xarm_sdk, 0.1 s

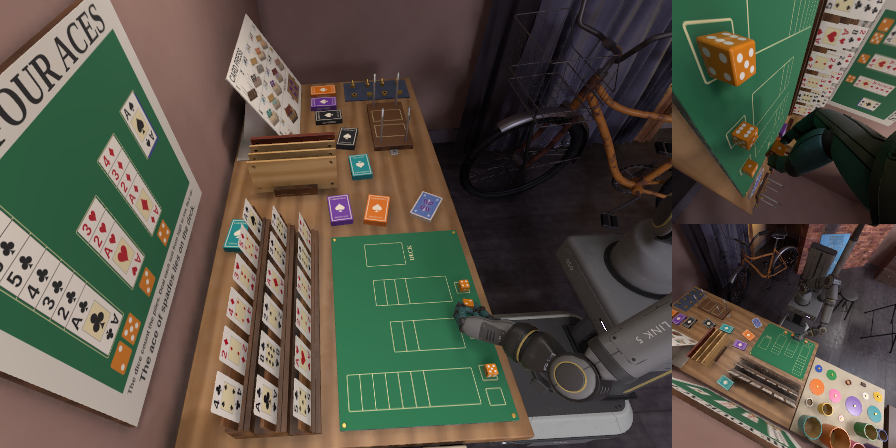R 455 72 874, -13 -85 -52, 99 -15 0, 7, tips 13 27 104, 13 54 105, 6 38 53. Base. Camera 702 379 1524, 1 -64 -77, -100 5 -4
arm.set_servo_cartesian([455.0, 72.1, 874.1, 179.6, 58.7, 81.0])
arm.set_gripper_position(69)
arm.move_thumb(12.7, 26.9, 104.3)
arm.move_index(12.7, 54.0, 105.3)
arm.move_middle(5.7, 38.0, 52.7)
base.move(0.0, 0.0, 0.0)

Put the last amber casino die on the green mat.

arm.set_servo_cartesian([447.6, 141.8, 872.9, 179.5, 68.9, 85.5])
arm.set_gripper_position(0)
arm.move_thumb(13.2, 34.7, 102.2)
arm.move_index(13.8, 46.1, 103.3)
arm.move_middle(5.7, 38.0, 52.6)
